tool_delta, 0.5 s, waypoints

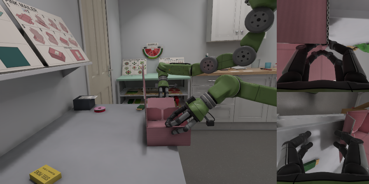R 143 309 1037, -8 80 -59, -3 -59 -80, 62, tips 18 -39 147, 18 39 147, -18 39 147, -18 -39 147. L 115 277 615, -80 60 6, -7 0 -100, 3, tips 17 13 146, 18 -7 146, -18 -6 146, -18 3 145. Base. Camera 1215, -1 22 98, 100 4 0

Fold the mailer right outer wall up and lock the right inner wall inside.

R480564504477502501501t501500500i500501500m500500500r500500500 L511501504500502501497t501478489i500530482m500528482r500471481 B500500500
